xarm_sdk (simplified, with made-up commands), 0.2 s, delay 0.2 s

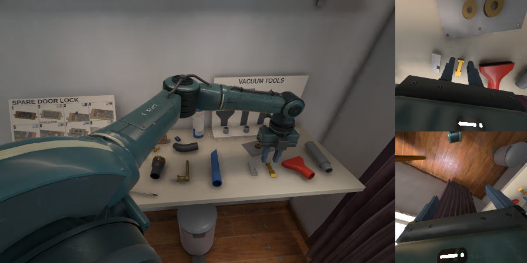R 389 -148 207, 0 0 -100, 0 100 0, 110. L 573 182 31, 0 0 -100, 70 -72 0, 30. Base. Head 45 35. Camera 92 62 451, 58 57 -58, 70 -71 0
right.set_servo_cartesian([389.3, -148.2, 206.7, 179.8, 0.1, 180.0])
right.set_gripper_position(850)
left.set_servo_cartesian([572.7, 181.9, 30.9, -180.0, -0.2, 44.3])
left.set_gripper_position(229)
base.move(0.0, 0.0, 0.0)
head.move(44.7, 35.4)

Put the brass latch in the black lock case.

left.set_servo_cartesian([572.7, 181.7, 15.5, -180.0, -0.3, 44.2])
